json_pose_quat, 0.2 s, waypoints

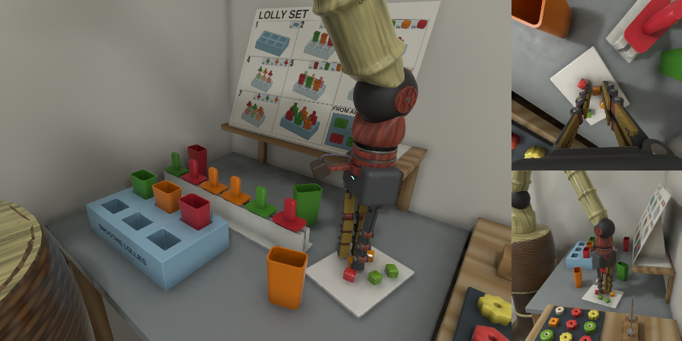R 527 -336 38, 0 0 -100, 78 63 0, 24. Camera 74 -431 394, 75 51 -42, 57 -82 1
{"arm": {"position": [0.527, -0.336, 0.038], "rotation": [0.000, -0.431, -0.902, 0.000], "gripper": 0.024}}

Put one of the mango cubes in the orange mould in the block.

{"arm": {"position": [0.527, -0.337, 0.038], "gripper": 0.016}}
